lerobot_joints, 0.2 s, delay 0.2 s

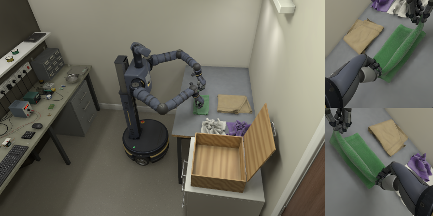R joints 86 39 -80 90 81 -77 32, 579 -146 98, -31 0 -95, 89 35 -29, 1, tips 15 47 124, 18 63 126, 3 64 125, -13 55 122, -27 58 109. L joints 91 32 -88 88 83 -73 38, 579 92 98, -31 0 -95, -89 34 29, 0, tips 15 -52 122, 20 -66 126, 3 -62 124, -12 -57 122, -28 -59 110. Torso joints 592. Base. Camera 672 -1756 1517, -18 72 -67, 98 19 -7
{"right_j1.pos": 85.6, "right_j2.pos": 39.5, "right_j3.pos": -80.2, "right_j4.pos": 89.9, "right_j5.pos": 81.3, "right_j6.pos": -76.5, "right_j7.pos": 31.8, "right_grip.pos": 1, "right_thumb_x.pos": 14.9, "right_thumb_y.pos": 47.4, "right_thumb_z.pos": 124.0, "right_index_x.pos": 18.1, "right_index_y.pos": 62.7, "right_index_z.pos": 126.3, "right_middle_x.pos": 3.4, "right_middle_y.pos": 64.2, "right_middle_z.pos": 125.0, "right_ring_x.pos": -12.8, "right_ring_y.pos": 55.1, "right_ring_z.pos": 121.7, "right_little_x.pos": -27.1, "right_little_y.pos": 57.6, "right_little_z.pos": 109.2, "left_j1.pos": 91.1, "left_j2.pos": 32.4, "left_j3.pos": -88.0, "left_j4.pos": 88.0, "left_j5.pos": 83.4, "left_j6.pos": -73.3, "left_j7.pos": 38.5, "left_grip.pos": 0, "left_thumb_x.pos": 15.5, "left_thumb_y.pos": -52.2, "left_thumb_z.pos": 122.2, "left_index_x.pos": 19.9, "left_index_y.pos": -66.3, "left_index_z.pos": 125.8, "left_middle_x.pos": 3.1, "left_middle_y.pos": -61.6, "left_middle_z.pos": 124.4, "left_ring_x.pos": -12.1, "left_ring_y.pos": -57.3, "left_ring_z.pos": 121.7, "left_little_x.pos": -27.7, "left_little_y.pos": -59.2, "left_little_z.pos": 109.6, "t1.pos": 591.8, "forward.pos": 0.0, "left.pos": 0.0, "turn_left.pos": 0.0}

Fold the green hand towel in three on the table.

{"right_j1.pos": 83.9, "right_j2.pos": 32.5, "right_j3.pos": -80.5, "right_j4.pos": 74.6, "right_j5.pos": 85.4, "right_j6.pos": -78.4, "right_j7.pos": 24.1, "right_grip.pos": 0, "right_thumb_x.pos": 20.2, "right_thumb_y.pos": 83.4, "right_thumb_z.pos": 102.7, "right_index_x.pos": 19.8, "right_index_y.pos": 36.2, "right_index_z.pos": 115.5, "right_middle_x.pos": 4.8, "right_middle_y.pos": 53.9, "right_middle_z.pos": 120.2, "right_ring_x.pos": -12.8, "right_ring_y.pos": 55.3, "right_ring_z.pos": 121.8, "right_little_x.pos": -27.2, "right_little_y.pos": 57.7, "right_little_z.pos": 109.2, "left_j1.pos": 88.8, "left_j2.pos": 26.2, "left_j3.pos": -88.7, "left_j4.pos": 72.4, "left_j5.pos": 89.4, "left_j6.pos": -74.5, "left_j7.pos": 28.8, "left_grip.pos": 0, "left_thumb_x.pos": 20.4, "left_thumb_y.pos": -82.6, "left_thumb_z.pos": 103.4, "left_index_x.pos": 19.7, "left_index_y.pos": -41.9, "left_index_z.pos": 116.7, "left_middle_x.pos": 4.0, "left_middle_y.pos": -52.8, "left_middle_z.pos": 120.8, "left_ring_x.pos": -12.1, "left_ring_y.pos": -57.3, "left_ring_z.pos": 121.7, "left_little_x.pos": -28.0, "left_little_y.pos": -59.5, "left_little_z.pos": 109.6, "t1.pos": 589.3, "forward.pos": 0.0, "left.pos": 0.0, "turn_left.pos": 0.0}
